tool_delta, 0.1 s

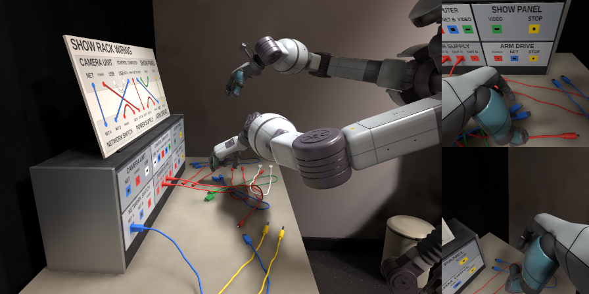R 33 134 1311, -46 88 -13, -27 0 96, 21, tips 24 29 134, 25 87 135, 9 54 92. L 9 413 1202, -5 87 48, 98 -6 21, 47, tips 21 -12 154, 22 -104 155, 9 -54 93. Base. Camera 1275, 0 26 97, 100 1 0

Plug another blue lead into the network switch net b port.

R500500500500500500501t500500501m500499501 L515510516496501495499t500500500m500500499 B500500500
